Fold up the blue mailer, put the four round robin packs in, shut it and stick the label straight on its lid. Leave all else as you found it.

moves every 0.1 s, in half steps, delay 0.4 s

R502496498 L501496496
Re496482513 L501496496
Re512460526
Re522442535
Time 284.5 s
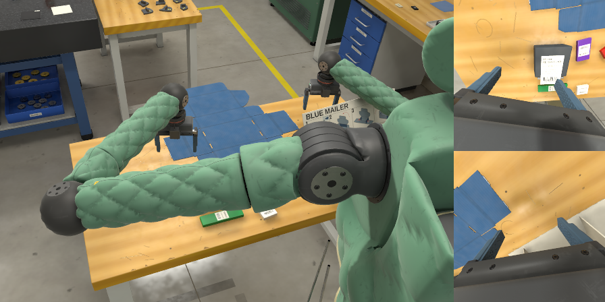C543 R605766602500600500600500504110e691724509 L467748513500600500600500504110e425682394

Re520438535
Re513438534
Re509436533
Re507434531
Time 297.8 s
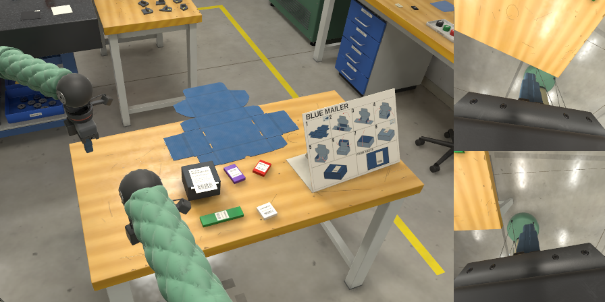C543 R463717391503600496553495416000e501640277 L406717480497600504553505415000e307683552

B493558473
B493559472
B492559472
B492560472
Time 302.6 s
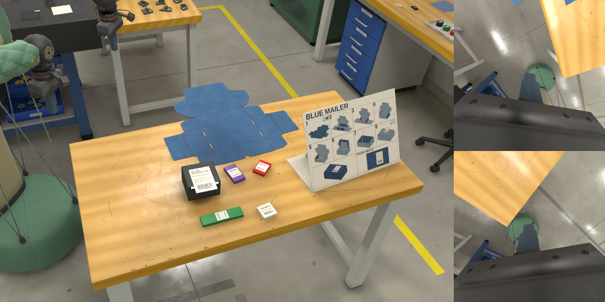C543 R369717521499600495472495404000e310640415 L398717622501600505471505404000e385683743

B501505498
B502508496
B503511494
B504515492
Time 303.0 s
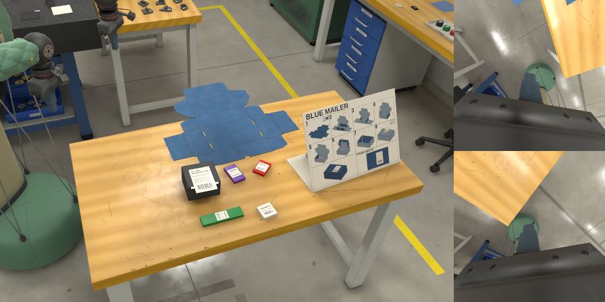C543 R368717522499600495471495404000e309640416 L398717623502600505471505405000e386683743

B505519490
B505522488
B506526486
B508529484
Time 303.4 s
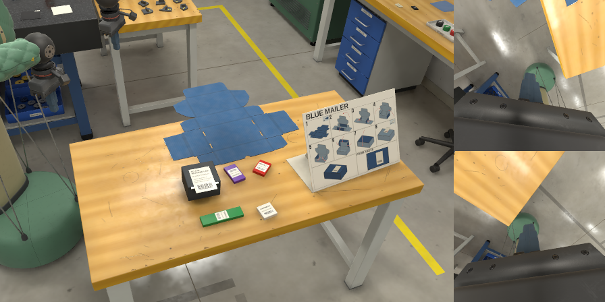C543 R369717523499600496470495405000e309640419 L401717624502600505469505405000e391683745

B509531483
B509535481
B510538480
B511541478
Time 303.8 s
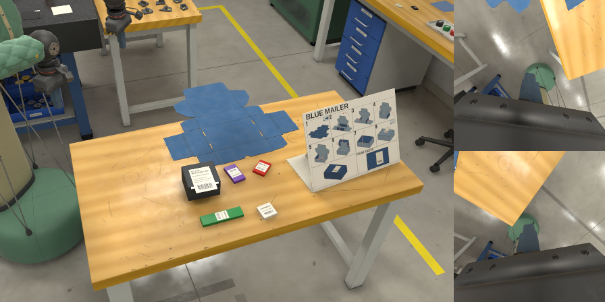C543 R372717529498600496466495406000e307640427 L408717628502600505465505406000e402683749

B511544477
B512548474
B513549473
B514551472
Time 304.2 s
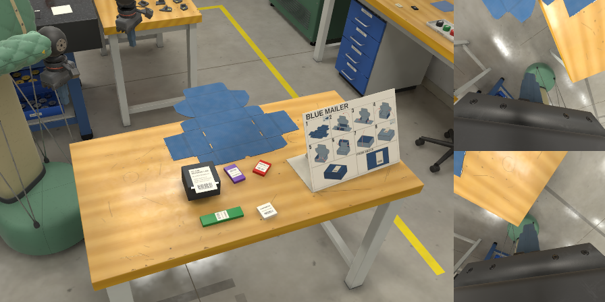C543 R377717536498600496460495408000e305640438 L418717633502600505460505409000e420683754

B515553472
B515556470
B516557469
B516558469
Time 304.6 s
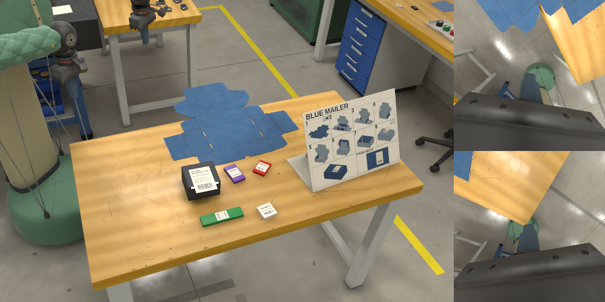C543 R381717544498600496454495411000e303640453 L430717637503600504453505412000e443683759

B517560468
B516560468
B517561467
B517563466
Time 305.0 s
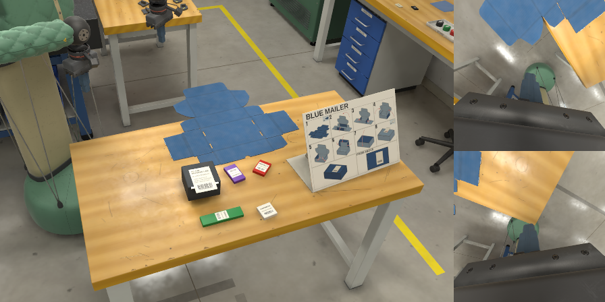C543 R390717554497600496446495416000e303640471 L446717642503600504446505416000e471683762

B517561467
B518563466
B518564465
B517564465
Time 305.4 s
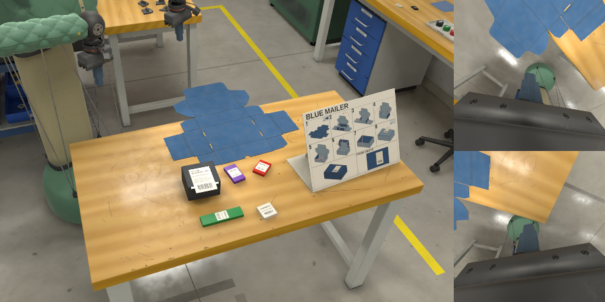C543 R399717564497600496438495422000e305640489 L464717646503600504437505422000e500683763

B517563466
B517561467
B517561467
B517560468
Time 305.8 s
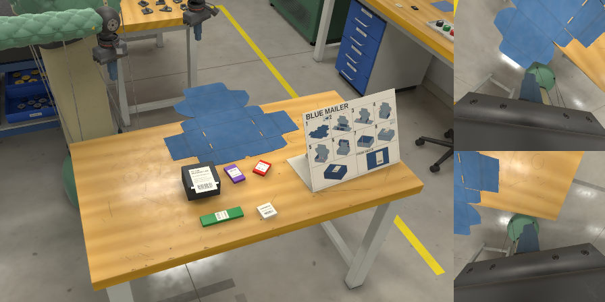C543 R411717573497600497429495430000e309640508 L485717648504600504429505430000e531683760

B516559468
B516558469
B515556470
B515554471
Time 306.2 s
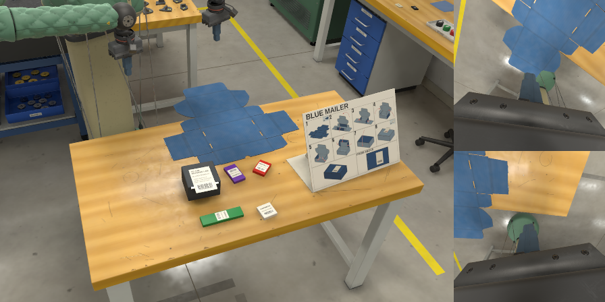C543 R423717581496600497423495437000e314640526 L504717648504600503422505437000e560683755

B514552472
B514550473
B513548474
B512545476
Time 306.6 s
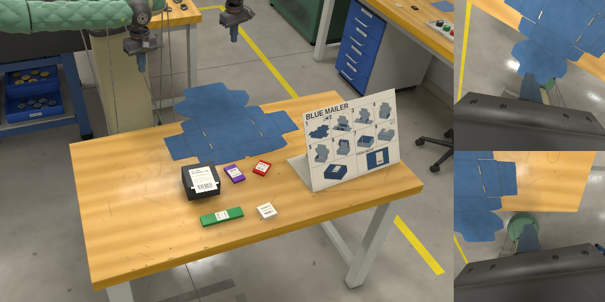C543 R433717586496600497418495443000e321640542 L519717646504600503417505444000e587683747

B511542477
B511540478
B510536481
B509533482
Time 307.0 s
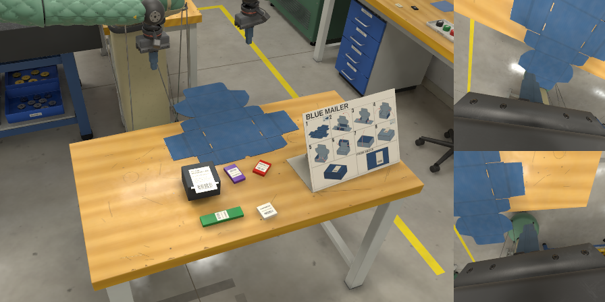C543 R443717591496600498413495450000e327640555 L533717643504600502413505450000e609683739

B508531483
B507527485
B506524487
B505520489
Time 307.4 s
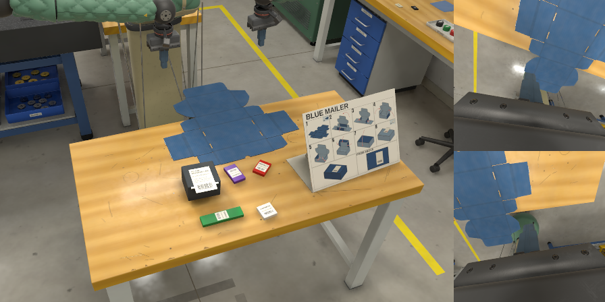C543 R452717594496600498410495456000e333640565 L546717640505600502410505457000e625683731

B504517491
B503514493
B502510495
B502505497
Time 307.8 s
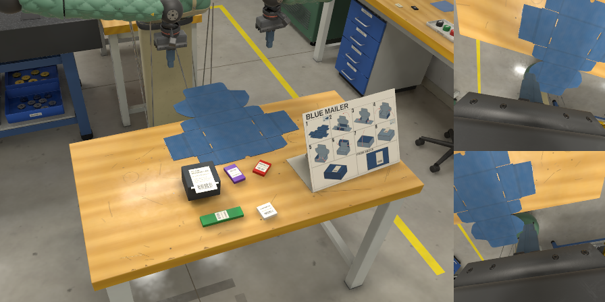C543 R457717595495600498409495460000e337640571 L553717638505600502408505460000e636683726

hold
hold
hold
hold
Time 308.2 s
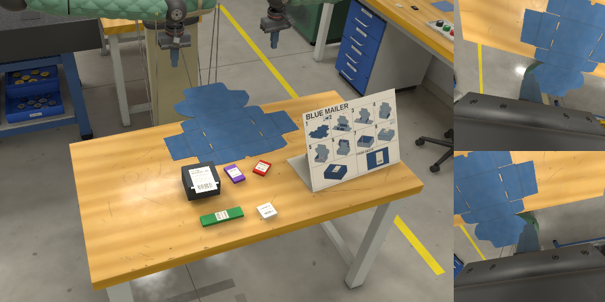C543 R459717596495600498408495461000e339640574 L556717637505600502408505462000e640683723

hold
hold
hold
R498506502e506510497 L498506502e497512494
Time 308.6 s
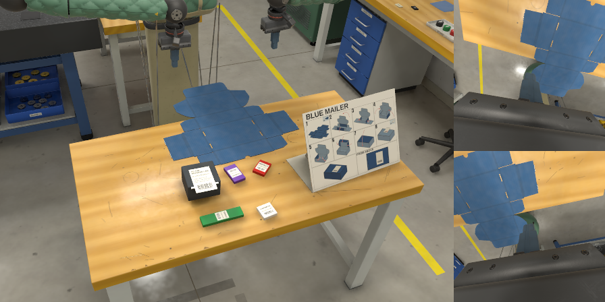C543 R459717595496600498408495461000e339640574 L555717637505600502408505462000e640683723

R498518502e504524497 L498518502e497524494
R498532502e504538497 L498532502e499538494
R498546500e504548497 L498544500e497548494
R498548500e506548497 L498548500e497548494
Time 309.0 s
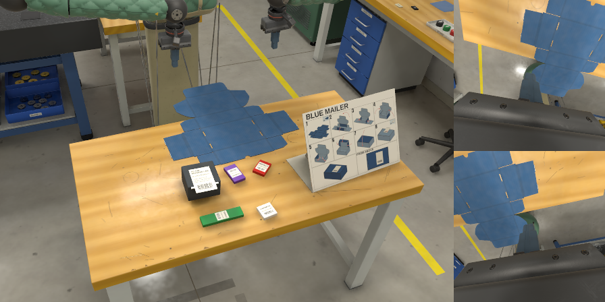C543 R459717596496600498408495461000e339641574 L556717637505600502408505462000e640684724

R498546502e506546497 L498546502e497546494
R498540502e504546497 L498538502e499546494
R498540502e504548497 L498538502e497548494
R498536502e504542497 L498536502e497544492
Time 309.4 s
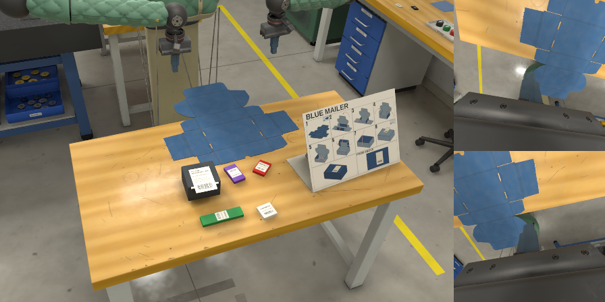C543 R459726595496600498408495461000e339650574 L555726637505600502408505462000e640692724

R498536502e506540497 L498536502e499542492
R498540502e504546497 L498540502e499546492
R498544502e504550497 L498542500e497550494
R498538502e504544497 L498536500e497544494
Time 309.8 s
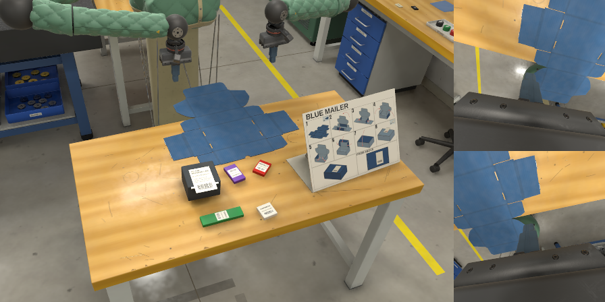C543 R459736596496600498408495461000e339659574 L555736637505600502408505462000e640702724

R498528502e504536497 L498528502e499538492
R498514502e504526499 L498516502e501530492
hold
hold
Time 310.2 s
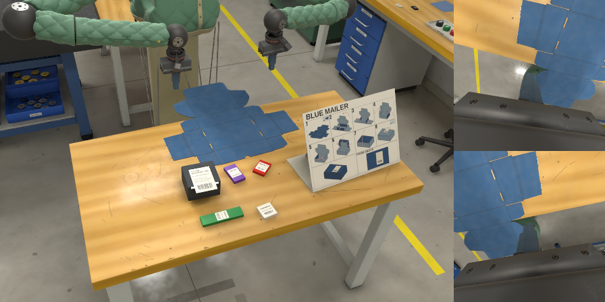C543 R459745596496600498408495461000e339668574 L555745637505600502408505462000e640711724

hold
hold
hold
R498524502 L498522502
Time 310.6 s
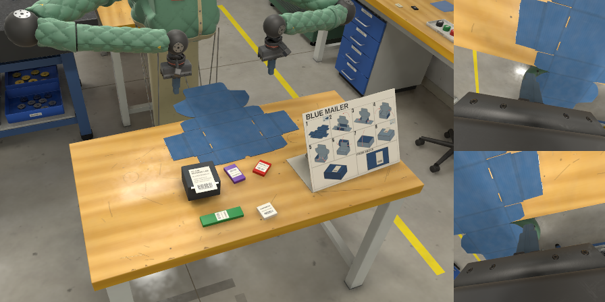C543 R459748596496600498408495461000e339671574 L555748637505600502408505462000e640714723

R499550504 L499550504
R497572507 L499572506
R497584507e513544494 L499584506
R497588509e517544493 L497588507
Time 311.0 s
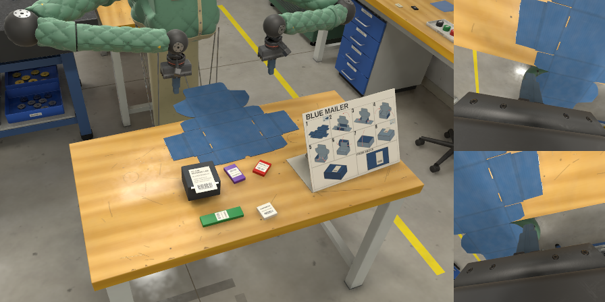C543 R459748596496600498408495461000e339672574 L555748637505600502408505462000e640715724

R497588509e519548495 L497588509
R497574507e516540496 L497574509
R499556506 L499554504
R499530504 L498530502
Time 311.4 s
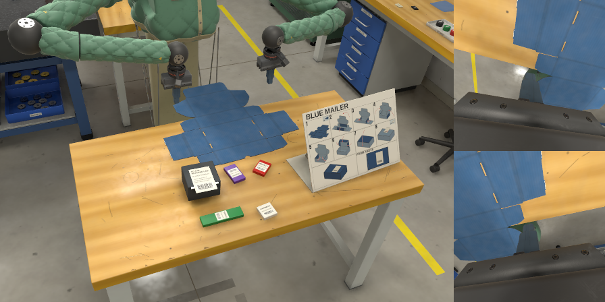C543 R458765597495600498408495461000e342681573 L555765638505600502408505462000e639721728

R498512502 L498510502
hold
L498498502
hold
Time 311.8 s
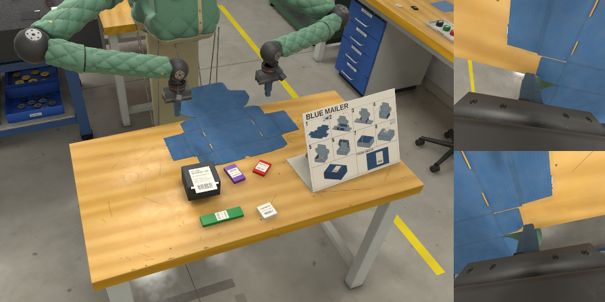C543 R458780598495600498408495461000e344687572 L555780639505600502408505462000e637725731

hold
Le502490488
Le507476483
Le511464480
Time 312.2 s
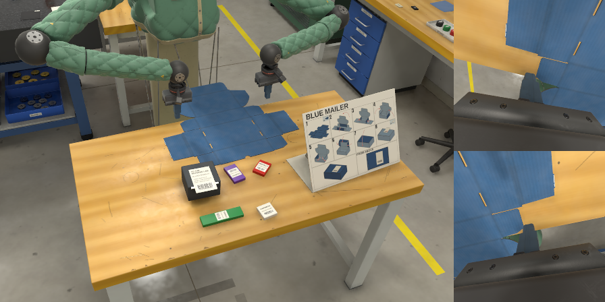C543 R458781598496600498408495461000e344688572 L555781639505600502408505462000e637725731

Le509464478
Le509464478
Le509464480
Le507464479
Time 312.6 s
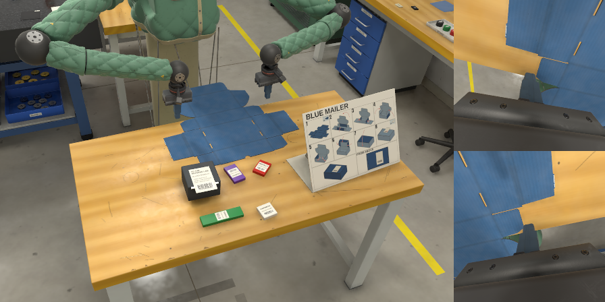C543 R458781598496600498408495461000e344688572 L555781639505600502408505462000e639720729

Le507464479
Le507464479
Le507462479
Le505464477
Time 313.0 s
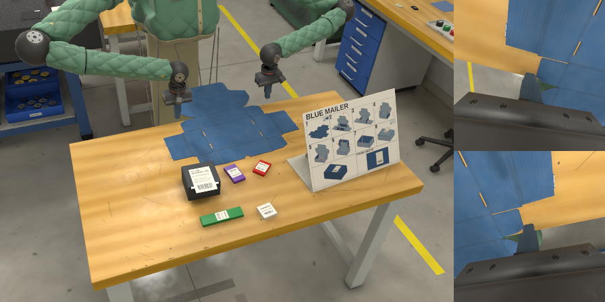C543 R458781598496600498408495461000e344688572 L555781639505600502408505462000e641712726

Le502466475
Le502466475
Le502462475
Le502460475
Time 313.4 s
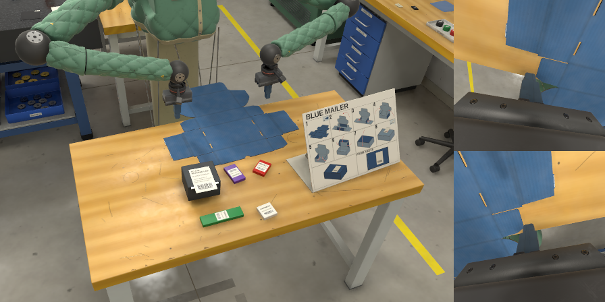C543 R458781598496600498408495461000e344688572 L555781639505600502408505462000e643703723

Le500464476
Le500464476
Le500460474
Le498462472
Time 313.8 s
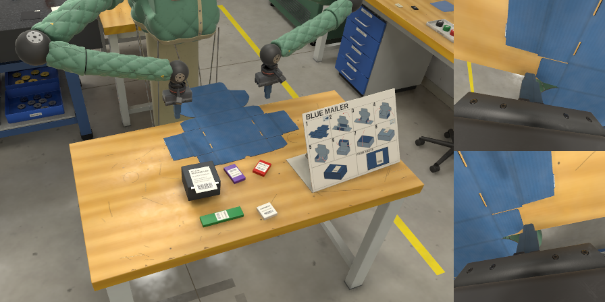C543 R458780598496600498408495461000e344688572 L555781639505600502408505462000e644695719

Le498460472
Le495460470
Le493460469
Le494470475
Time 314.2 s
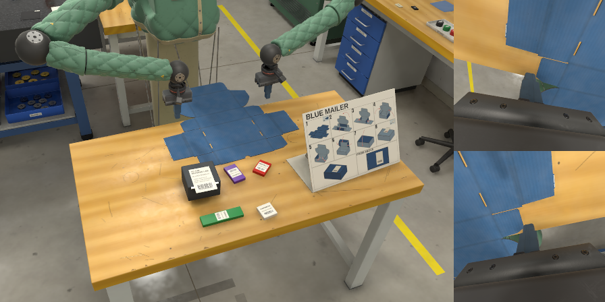C543 R458781598496600498408495461000e344688572 L555781639505600502408505462000e644687715

hold
hold
hold
R500520502 L496520501
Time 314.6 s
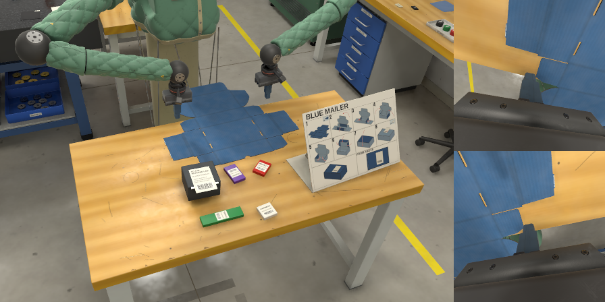C543 R458781598496600498408495461000e344688572 L555781639505600502408505462000e644678711

R500544502 L494544501
R500564502 L494562499e489532467
R500566502 L494566499500498500500e489532467
R500550502 L494550501e490526473
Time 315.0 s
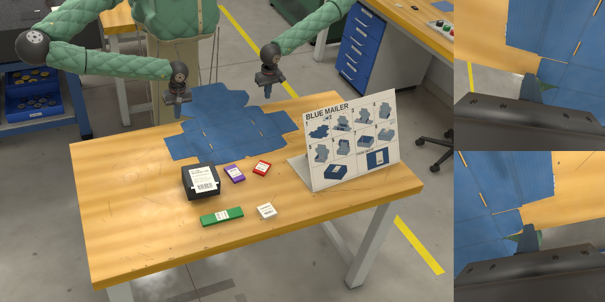C543 R458782598496600498408495461000e344689572 L555782639505600502408505462000e643679710

R501528504 L496528501
R509510507 L490510500
R516502510 L481500497
R513500508 L483500495
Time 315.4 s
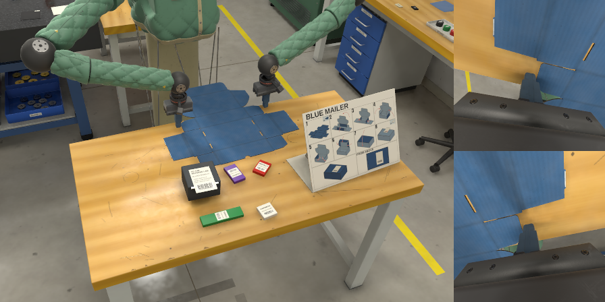C543 R459795598495600498408495461000e347696572 L554795638505600502408505461000e642685705

R507498503 L491496495
R505490503 L495488497
R505480503 L493480497
R507470505e509484495 L490470498
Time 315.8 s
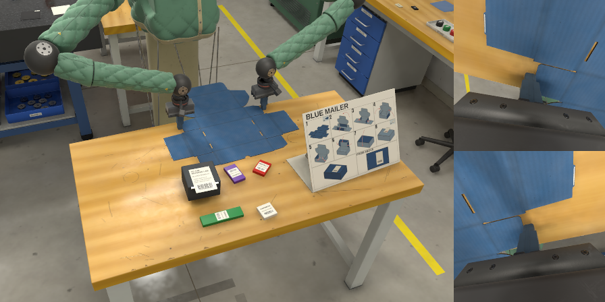C543 R461796599495600498408495461000e349697571 L552796638505600502408506461000e641686702

R509468507 L486466498
R514466510 L483464496
R514468510 L483468496
R500480502 L498480500
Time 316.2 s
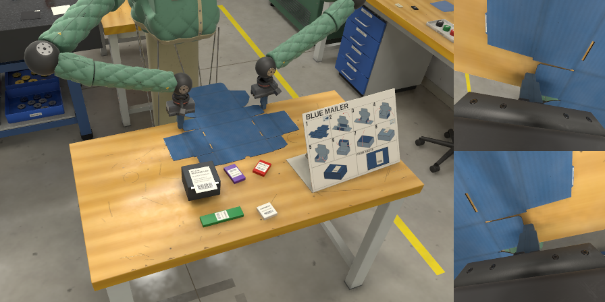C543 R461793599494600498408494462000e349695571 L552793637506600503408506461000e641685703

R483500495 L515498508e502494512
R479520493 L520520509
R486534498 L511534506
R494536501 L503536506
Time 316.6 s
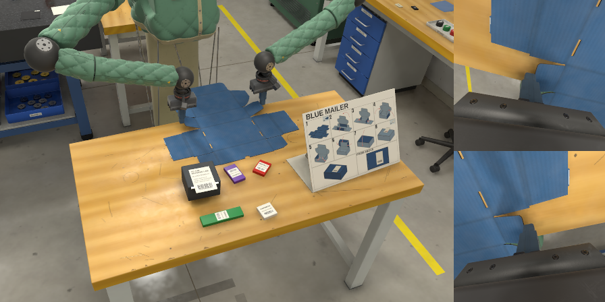C543 R462788599495600498408494461000e350693570 L551788637505600502408506461000e641683703

R500528502 L498528500
R507516503 L492516499
R511504506e523502490 L487504496
R511490506 L485490496
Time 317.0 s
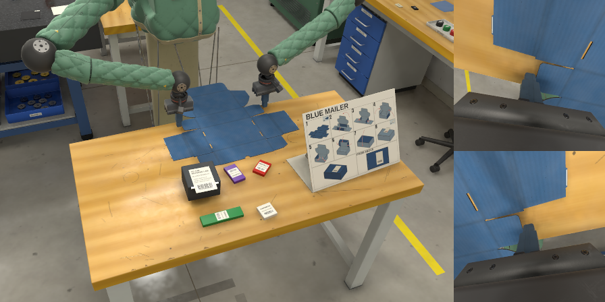C543 R459795598496600498408495461000e347696572 L553795638505600502408505461000e642685705

R509478505 L490476498
R513466506 L483466495498500502500e498484488
R518462509501500496500 L479462493497500505500
R526462512503500491500 L470462490497500507500
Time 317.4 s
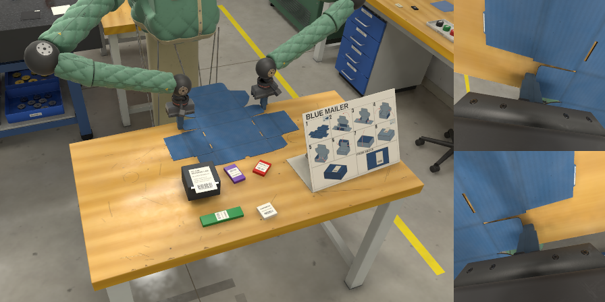C543 R461796599495600498408495461000e349696571 L552796637505600502408506461000e641686703

R533466515504500489500 L464464487495500509500
R544468522506500485500 L453466483494500513500
R554474524505500483500 L444474478493500517500
R558486524506500485500e531512489 L442488476493500517500e489510469
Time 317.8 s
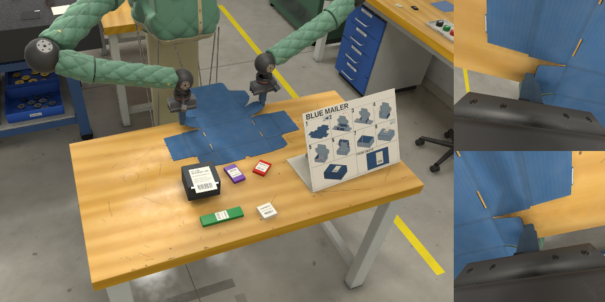C543 R464789600497600499408497461000e350693570 L549789636503600501408503461000e641683702

R554490524506500485500e533510489 L444492478494500515500e485508466
R550502525506500487500 L446500480494500513500e484518464
R546512523504500489500 L449510482495500509500e484522460
R541524520 L455524485497500505500e479528455
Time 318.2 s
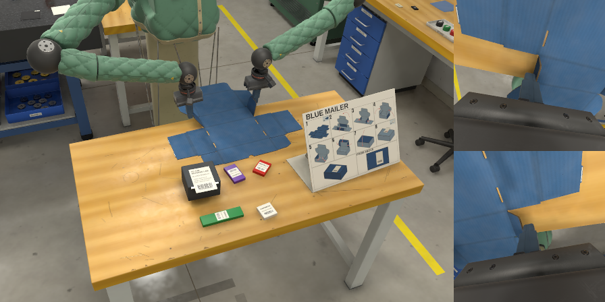C543 R476783605508600504408509461000e354694569 L537783631491600497408491462000e640683699

R533530517 L462530488e479528457
R524536513 L472534490500500500500e478528459
R518534509498500502500 L481532493502500498500e478526463
R509530507497500505500 L488528498501500496500e484522472
